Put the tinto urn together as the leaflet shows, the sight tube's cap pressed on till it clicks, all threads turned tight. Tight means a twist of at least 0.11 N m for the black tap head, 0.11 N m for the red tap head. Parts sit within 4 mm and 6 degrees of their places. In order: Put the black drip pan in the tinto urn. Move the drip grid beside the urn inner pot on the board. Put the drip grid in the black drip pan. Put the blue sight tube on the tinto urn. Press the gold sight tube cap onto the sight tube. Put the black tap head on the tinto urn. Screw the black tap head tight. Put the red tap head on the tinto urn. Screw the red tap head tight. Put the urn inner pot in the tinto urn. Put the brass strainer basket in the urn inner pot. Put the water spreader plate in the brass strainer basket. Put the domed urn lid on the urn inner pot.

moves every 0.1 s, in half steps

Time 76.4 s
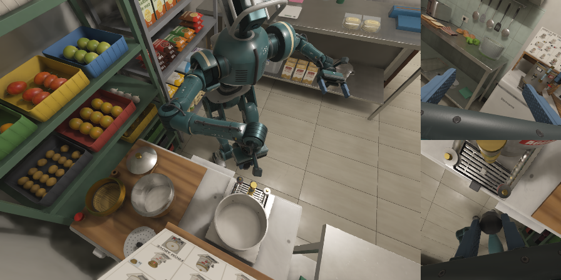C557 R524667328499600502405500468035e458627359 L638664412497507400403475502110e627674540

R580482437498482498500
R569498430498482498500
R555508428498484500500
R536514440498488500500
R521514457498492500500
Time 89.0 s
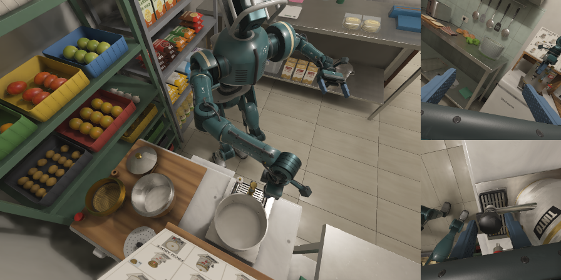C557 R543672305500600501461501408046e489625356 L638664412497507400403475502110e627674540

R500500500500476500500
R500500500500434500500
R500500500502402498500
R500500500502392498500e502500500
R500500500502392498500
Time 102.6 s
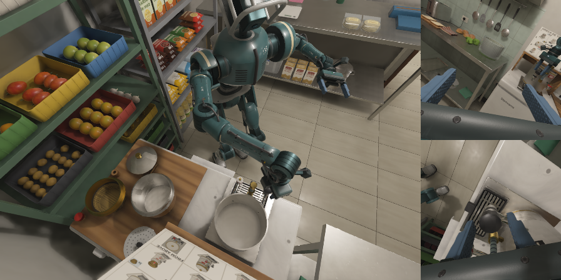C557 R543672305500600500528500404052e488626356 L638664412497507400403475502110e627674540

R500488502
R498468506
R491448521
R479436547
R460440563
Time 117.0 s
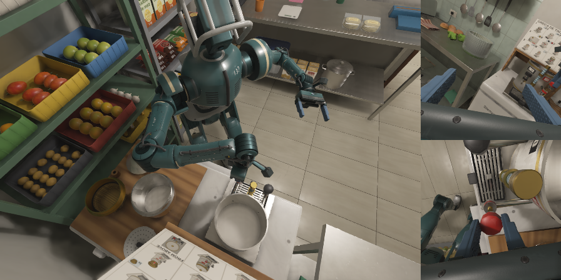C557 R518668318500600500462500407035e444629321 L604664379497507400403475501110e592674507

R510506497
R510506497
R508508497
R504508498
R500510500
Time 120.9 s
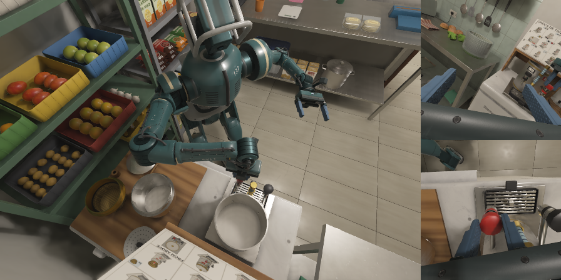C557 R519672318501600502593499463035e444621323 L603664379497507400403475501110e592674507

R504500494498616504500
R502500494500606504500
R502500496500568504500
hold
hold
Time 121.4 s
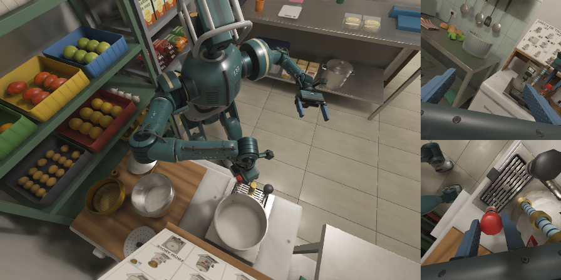C557 R519672318501600500546500411035e444618324 L603664379497507400403475501110e592674506

hold
R500500500500500500500
hold
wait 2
R500500500500500500511
hold
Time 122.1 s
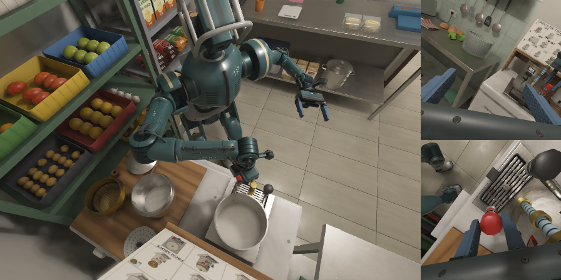C557 R519672318501600500545500411040e444618324 L604664379497507400403475501110e592674506

hold
hold
R500500498502484500500
R500500498502442500500
R500500498500406500500
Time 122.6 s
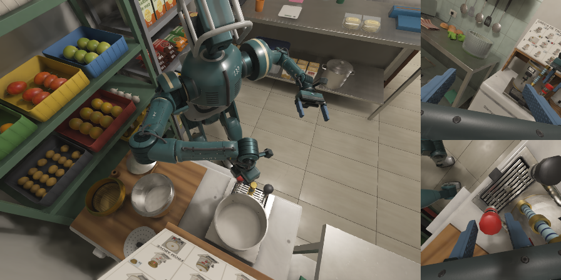C557 R519672318501600501561500420046e444619323 L604664379497507400403475501110e592674506

R500500500500394498500e500508498
R500500500500390498500
R500500500500390498500
R500502500500392498500
R500500500500392498500e500508498
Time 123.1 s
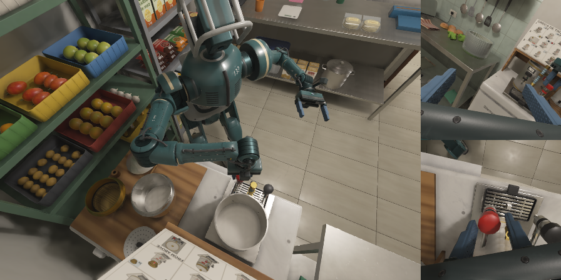C557 R519672318501600501600499497046e444623323 L604664379497507400403475501110e592674506

R500500500500392498500
R500500500500390500500
R500502500500390500500
R502500500500390498500e504508498
R500500500500390498500
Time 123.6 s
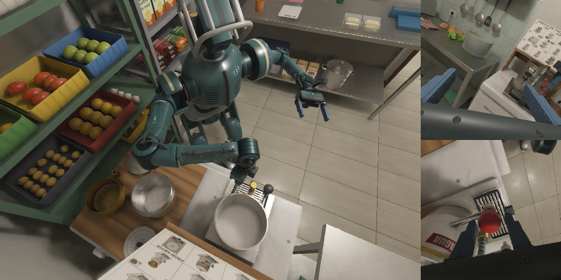C557 R519672318500600501557499582046e445625322 L604664379497507400403475501110e592674506

R500498500500390498500
R500500500500390498500e502508498
R500502500500390498500
R500500500500392498500
R500500500500392500500e502502500
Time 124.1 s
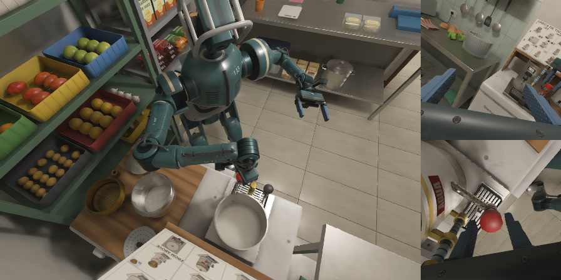C557 R519672318501600501452500588046e445628322 L604664379497507400403475501110e592674507

R500500500500390500500
R500500500500390498500
R498500500500390498500
R498502500500392498500e498502500
R500500500500408498500
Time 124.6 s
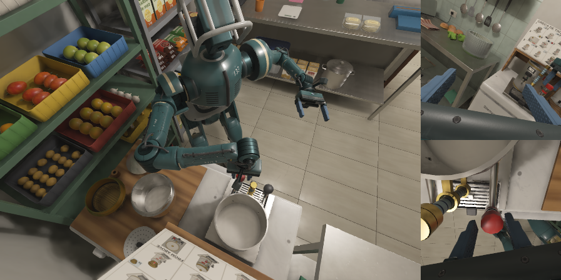C557 R519673318500600500400500507046e445629321 L604664379497507400403475501110e592674506

R502498500500448498500
R500500500500484500500
hold
R500500500500500500477
hold
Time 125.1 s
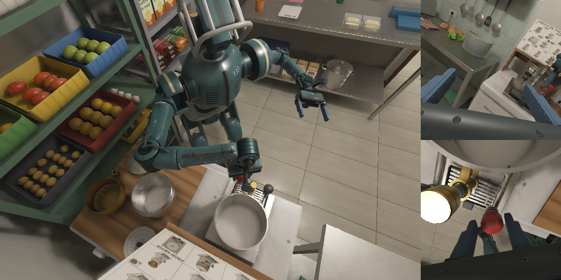C557 R519672318500600500401500484044e445630321 L604664379497507400403475501110e592674506

hold
hold
R504500500500518500500
R504500500500560500500
R504500500500598500500
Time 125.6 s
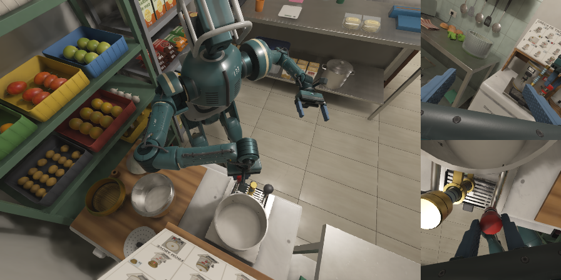C557 R519672318500600501400500502035e445630321 L603664379497507400403475501110e592674506

R504500500500614502500e498488502
R504500500500616502500
R504500500500618502500
R504500500500616504500
R506500500500616504500e508490501
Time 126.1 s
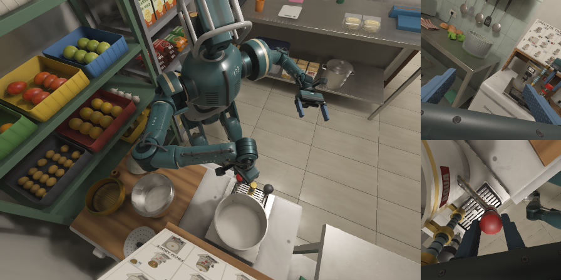C557 R519673318501600500451500587035e444628322 L603664379497507400403475501110e592674506

R506500500502616502500
R506500500502618500500e502486502
R506500500500616500500
R506500500500616500500
R506500500500618502500
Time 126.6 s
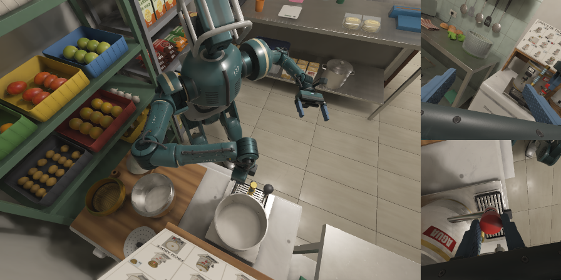C557 R519673318500600500542500591035e444625322 L603664379497507400403475501110e592674506

R506500500500616502500e504488502
R506500498500616502500
R504500498500616502500e500482504
R504500498498616502500
R504498498498618504500
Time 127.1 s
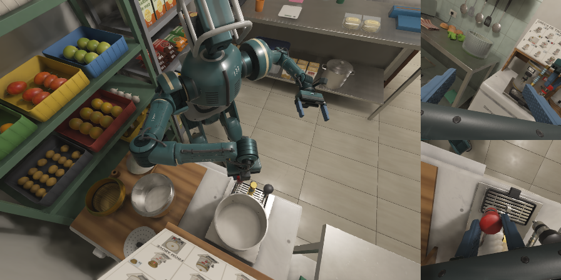C557 R519673318501600501600499499035e444622323 L603664379497507400403475501110e592674507

R504498498500618504500
R504498498500616504500e506482504
R504498500500616504500
R504498500500616504500
R504498500502598504500
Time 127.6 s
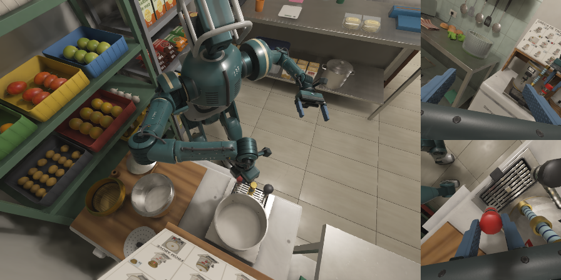C557 R519673318501600500549499413035e444619324 L603664379497507400403475501110e592674506

R504498500502556502500
R504498500502520500500
R504498500502504500500
hold
R500500500500500500500
hold
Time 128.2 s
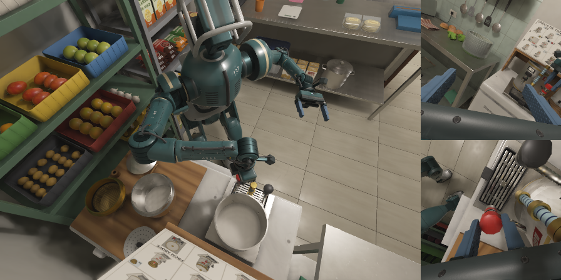C557 R519673318500600499526499404035e444618324 L603664379497507400403475501110e592674506

hold
hold
R502500500500500500511
hold
hold
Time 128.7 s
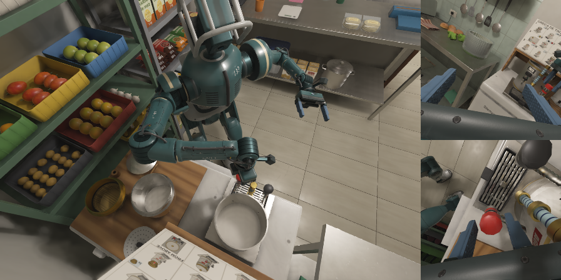C557 R519673318500600499526499404046e444618324 L604664379497507400403475501110e592674507

hold
R500500500502490500500
R500500500502452500500
R502498500502414500500
R500498500500396498500
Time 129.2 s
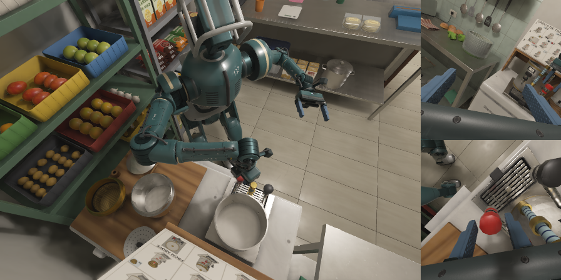C557 R519672318500600501564500423046e444620323 L604664379497507400403475501110e592674506

R500500500500392498500e500508498
R498500500500390498500
R500500500500390498500
R500500500500390498500
R500500500500390500500e502508498
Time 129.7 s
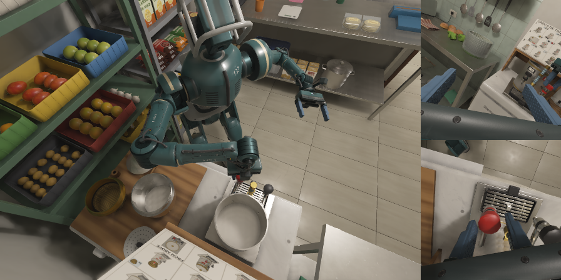C557 R519672318501600500599499512046e444624322 L604664379497507400403475501110e592674506

R500500500500392500500
R502500500500390498500
R500500500502390498500e502508498
R498500500500392498500
R500498500500390498500
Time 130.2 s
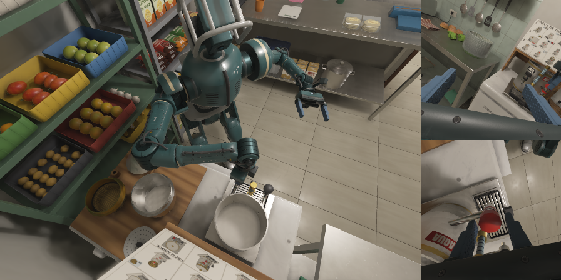C557 R519672318501600501553499585046e444626322 L604664379497507400403475501110e592674506

R500500500500390498500e504508498
R500502500500390500500
R500500500500390498500
R500500500500390498500e500504500
R500500500500392498500
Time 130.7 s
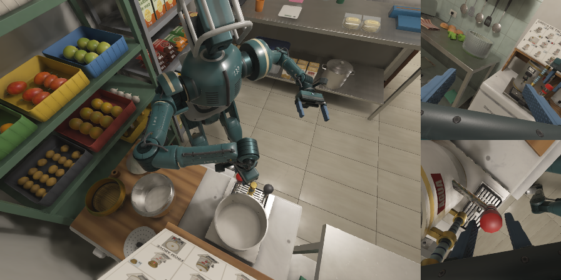C557 R519672318500600501448500585046e445628322 L604664379497507400403475501110e592674507

R500500500500390498500
R500500500500390498500
R500500500500390498500e500502500
R500498500500400498500
R500498500500440500500
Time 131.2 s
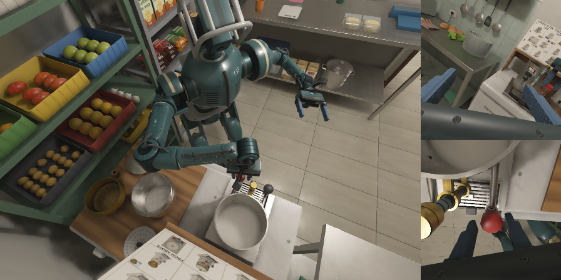C557 R519672318500600501400500509046e445630321 L604664379497507400403475501110e592675506

R500500500500478500500
hold
R500500500500500500477
hold
hold
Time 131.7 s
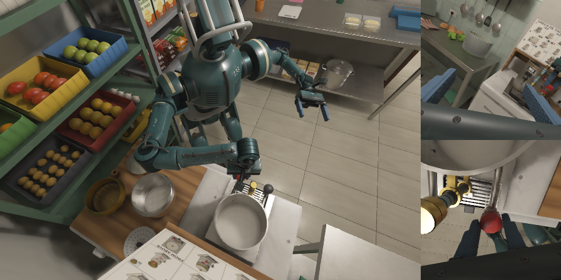C557 R519672318500600501400500505036e445630321 L603664379497507400403475501110e592675506

hold
R504500500500510500500
R502500500498550500500
R502500500498588500500
R502500500500608500500e496490502
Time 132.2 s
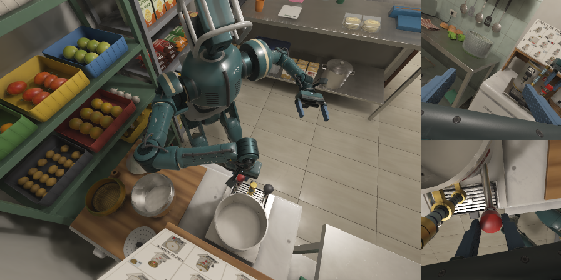C557 R519672318500600501407500537035e445630321 L603664379497507400403475501110e592675506

R504500500500610502500
R504500500500610502500
R502500500500610502500
R502500500500610502500e500486502
R502500500500610502500
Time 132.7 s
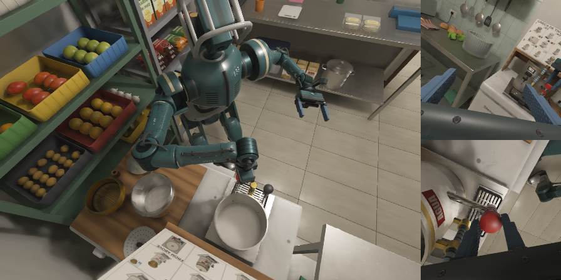C557 R519672318501600500481500598035e444627322 L603664379497507400403475501110e592675506

R502500500500610502500
R502500500500610502500
R502500500500610502500e500488502
R502500500500610502500
R502500500500608502500
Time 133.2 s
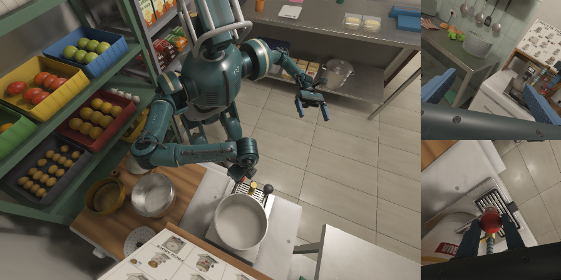C557 R519672318501600500572499569035e444625322 L603664379497507400403475501110e592674506

R502500500500610502500
R502500500500608502500e504486502
R502500500500610504500
R502500500500608504500
R502500500500610504500e504484504
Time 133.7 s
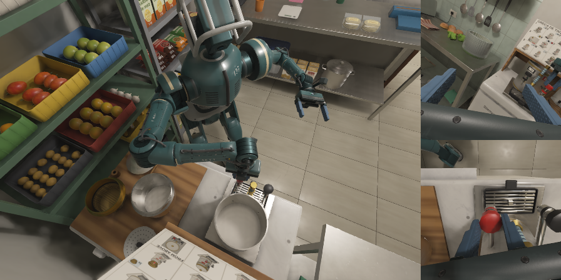C557 R519672318501600500597499476035e443623323 L603664379497507400403475501110e592674507

R502500500502610504500
R502500500502610504500
R504500500502610504500
R504500500502598504500e506482504
R504500500502560502500
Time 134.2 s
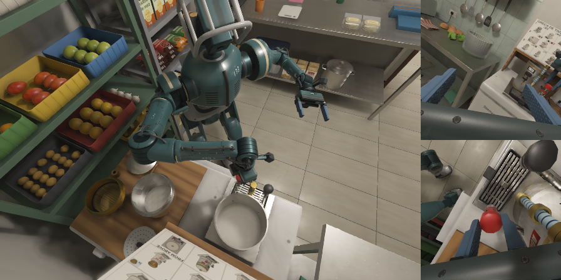C557 R519672318501600499529499404034e444619324 L603664379497507400403475501110e592674506

hold
R504500500502504500500
hold
hold
R502500500500500500500
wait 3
R500500500500500500500
hold
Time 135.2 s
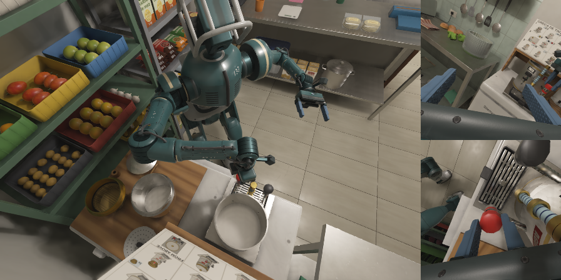C557 R519672318500600499524499403034e444618324 L603664379497507400403475501110e592674507

hold
hold
R500500500500500500511
hold
hold
hold
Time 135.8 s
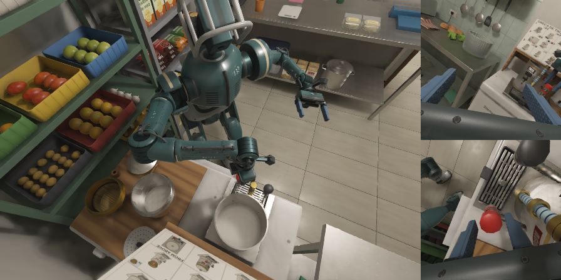C557 R519672318500600499524499403045e444618324 L604664379497507400403475501110e592674506

R500500500500498500500
R502500500502466500500
R502500500504422498500
R502500500502396498500
R500500500500388498500e500508498
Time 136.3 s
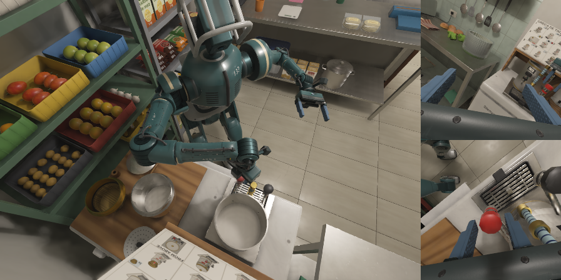C557 R519672318501600501565500424045e444621323 L604664379497507400403475501110e592674506

R500500500500386498500
R500500500500384498500
R500500500500386498500
R500500500500386498500e502508498
R500500500500386500500
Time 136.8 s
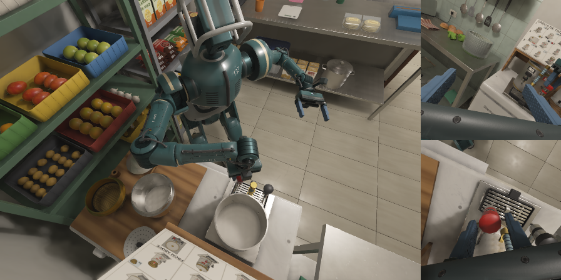C557 R519672318501600501598499518045e444623322 L604664379497507400403475501110e592674506

R500500500500384500500
R500500500500384498500
R500500500500384498500e502508498
R500500500500386498500
R500500500500386498500
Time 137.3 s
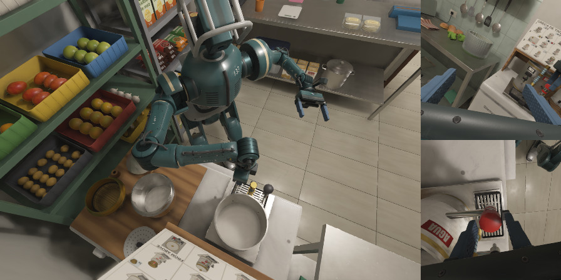C557 R519672318500600500524499597045e444626322 L604664379497507400403475501110e592674506

R500500500500386498500e498504500
R500500500500384498500
R500500500500386498500
R500500500500386500500
R500500498500386500500e504506498
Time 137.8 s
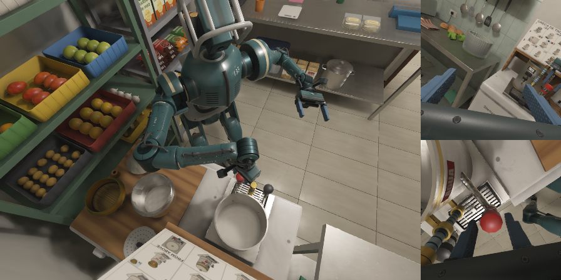C557 R519672318500600500428500569045e445629321 L603664379497507400403475501110e592675506

R500500500500384498500
R500500500500384498500
R498502500500384498500e498506500
R500502500500386498500
R500500500500386498500
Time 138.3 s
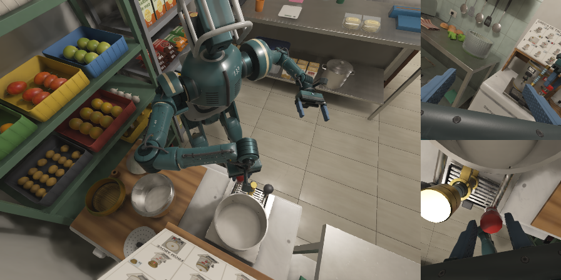C557 R519672318500600500402501481045e445631321 L604664379497507400403475501110e592674506

R500500500500416498500
R500500500500460500500
hold
R500500500500500500477
hold
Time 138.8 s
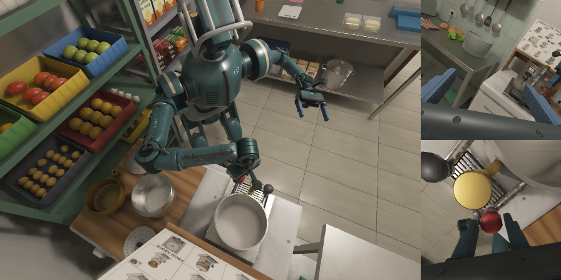C557 R519672318500600500416500446042e445632321 L604664379497507400403475501110e592674506

hold
hold
hold
hold
R500500500500542500500e498488502
R500500500500586502500
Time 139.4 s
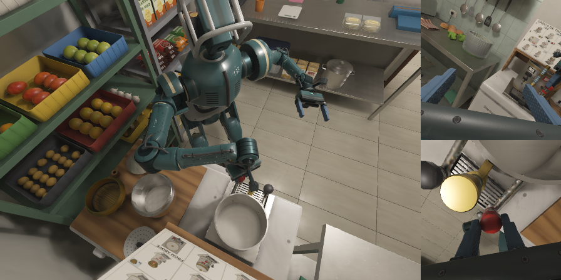C557 R519672318501600500407501464034e445631321 L604664379497507400403475501110e592675506

R500500500500606502500
R500500500500604502500
R500500502500606502500
R502500502500606504500e504490500
R502500502502606504500
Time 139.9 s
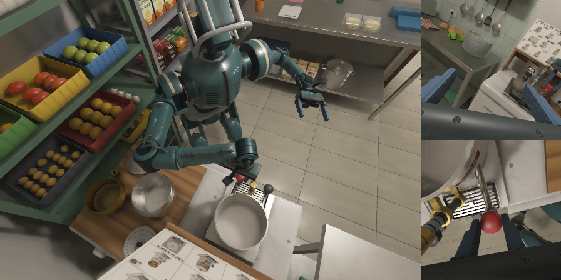C557 R519673318501600500418501557034e444630321 L603664379497507400403475501110e592674506

R502500502502606504500
R502500500502606502500e504486502
R502498500502608502500
R502498500502608502500
R502498500502608502500
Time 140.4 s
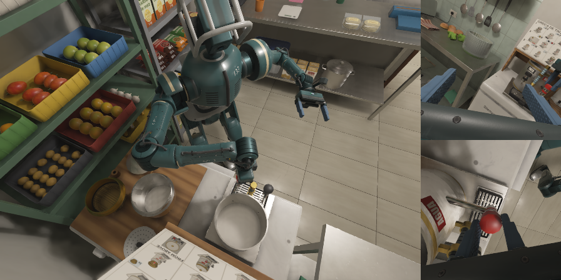C557 R519673318500600499500501600034e444627322 L604664379497507400403475501110e592674507

R504498500502608502500e502488502
R504498500502606500500
R502498500502604500500
R502498498502606500500
R502498498500606500500e500488502
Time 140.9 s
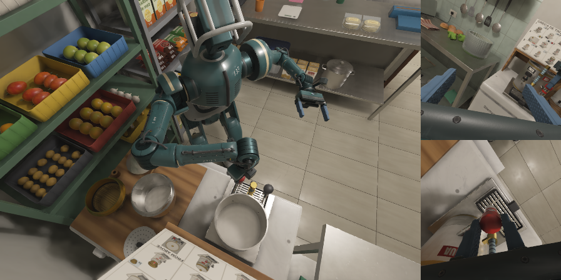C557 R519673318500600501583500556034e444625322 L604664379497507400403475501110e592674506

R502498498500606500500
R502498498500608502500
R502498498500602502500e504488502
R502498498498580502500
R500498498498556502500
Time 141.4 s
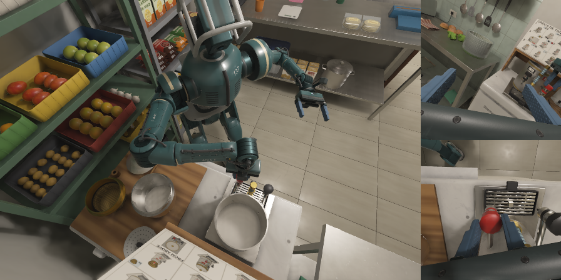C557 R519673318501600501597499476034e444623323 L603664379497507400403475501110e592674506

R500498498500544502500
R500498498500542502500
R500498498500540502500
R500498498500538502500
R500498498500530502500e506488502
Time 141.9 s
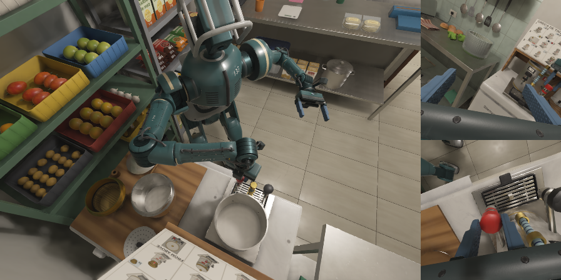C557 R519673318501600500584499446034e443622323 L604664379497507400403475501110e592674507

R500498498500522502500
R500498498500516502500
R500500500500498500500
hold
hold
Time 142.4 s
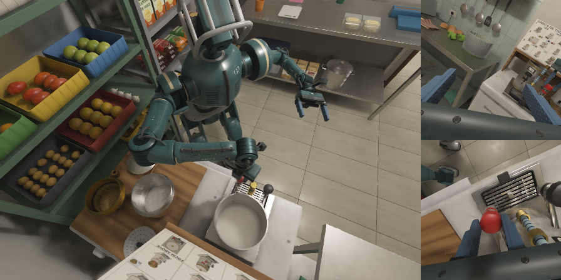C557 R519673318502600500579499439034e443621323 L604664379497507400403475501110e592674507

hold
hold
R500500500500498500518
hold
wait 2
R500496500
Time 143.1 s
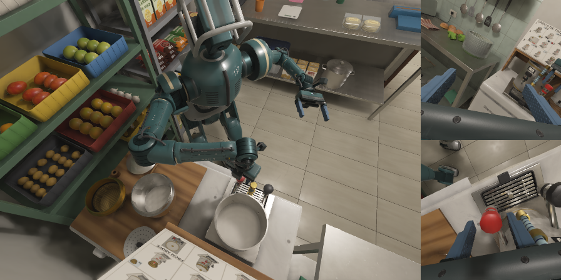C557 R519673318502600500580499440052e443621323 L604664379497507400403475501110e592674507

R500478500
R496456500
R476444502
R447446506
R419468511
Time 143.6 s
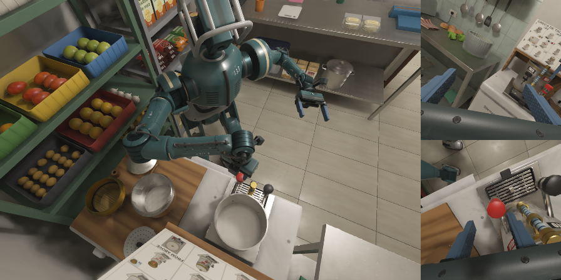C557 R514662319502600500580499440052e438617324 L604664379497507400403475501110e592674507

R401494513
R395518513e398518523
R395530513e400526529
R397540511e401532535
R403544510
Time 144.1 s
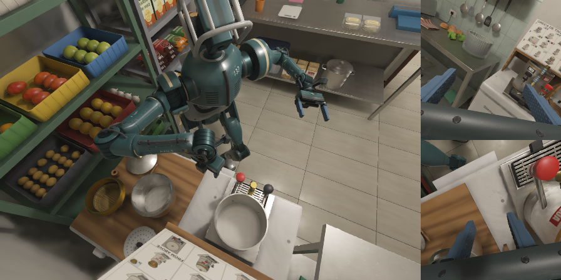C557 R487666322502600500580498440052e412623331 L603664379497507400403475501110e592674507

R407544510
R415542510
R435532508
R454524505
R478512503
